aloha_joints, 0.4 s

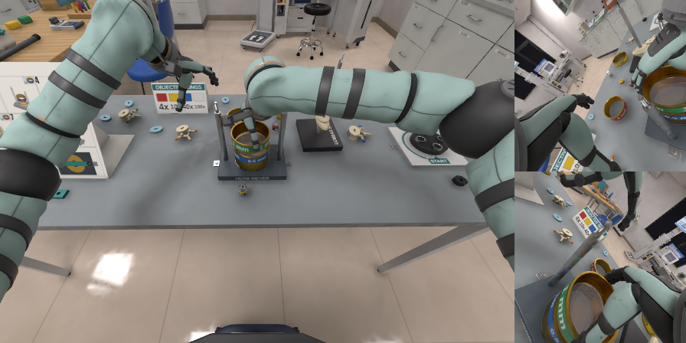R joints 107 38 -80 87 86 -78 87, 624 19 125, 0 0 -100, 96 27 0, 81, tips 13 -17 100, 18 93 102, 4 93 104. L joints 83 44 -30 79 93 -100 41, 679 147 194, 0 0 -100, -87 50 0, 81, tips 13 28 92, 18 -106 92, 3 -108 94. Torso joints 136. Base. Head 0 36. Camera 224 1 475, 62 0 -79, 0 -100 0
[1.455, 0.770, -0.531, 1.383, 1.620, -1.744, 0.718, 1.00, 0.013, 0.028, 0.092, 0.018, -0.106, 0.092, 0.003, -0.108, 0.094, 1.874, 0.660, -1.399, 1.519, 1.498, -1.362, 1.510, 1.00, 0.013, -0.017, 0.100, 0.018, 0.093, 0.102, 0.004, 0.093, 0.104, 0.136, 0.000, 0.000, 0.000, 0.000, 0.628]

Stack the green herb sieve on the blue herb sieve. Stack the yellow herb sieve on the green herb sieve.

[1.456, 0.768, -0.533, 1.386, 1.620, -1.745, 0.723, 1.00, 0.013, 0.029, 0.092, 0.018, -0.106, 0.092, 0.003, -0.108, 0.094, 1.875, 0.667, -1.398, 1.527, 1.500, -1.364, 1.512, 1.00, 0.011, -0.008, 0.102, 0.017, 0.080, 0.105, 0.005, 0.082, 0.106, 0.136, 0.000, 0.000, 0.000, 0.001, 0.628]
